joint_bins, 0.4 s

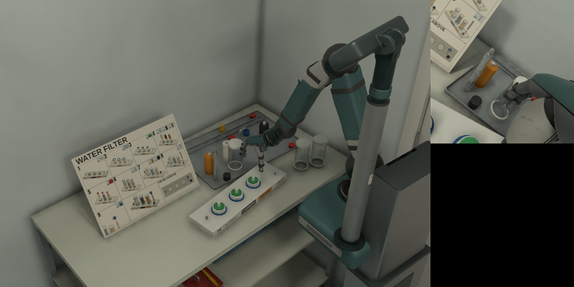R joints -11 17 141 -17 10, 472 101 130, 1 11 -99, 100 5 2, 85, tips 15 -4 125, 23 96 126, 7 98 125. Torso joints 691. Base. Camera -696 1084 1378, 65 -46 -61, -58 -81 -1

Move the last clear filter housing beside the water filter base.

136 129 78 180 107 193 128 130 128 128 125 128 128 125 128 128 128 128 128
